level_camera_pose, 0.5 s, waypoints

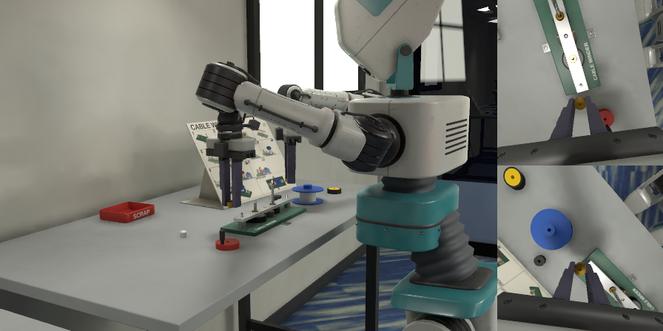R 123 300 1660, 0 100 0, 10 0 -99, 24. L -50 307 1381, 0 100 0, 77 0 -64, 24. Base. Camera 394, 0 15 99, 100 2 0
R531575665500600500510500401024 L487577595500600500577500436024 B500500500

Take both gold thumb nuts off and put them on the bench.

R540576690500600500472500404000 L471583583500600500548500412000
